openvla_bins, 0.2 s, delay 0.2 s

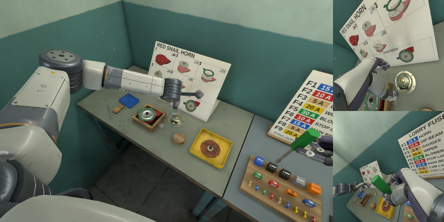R 374 95 432, -83 -13 54, 48 -65 59, 11, tips 15 29 124, 15 65 125, 7 45 63, -10 43 56, -22 42 51. L 40 -18 754, -1 67 75, -10 74 -66, 77, tips 15 -1 124, 24 -92 125, 6 -93 125, -10 -40 66, -21 -39 59. Base. Head 24 48. Camera 646, 0 -67 -74

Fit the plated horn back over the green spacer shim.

128 128 128 128 128 128 0 128 128 128 128 128 128 128 128 128 128 128 128 128 128 128 130 133 133 127 125 126 204 128 128 128 128 128 128 128 128 128 128 128 128 128 128 128 128 128 128 128 128
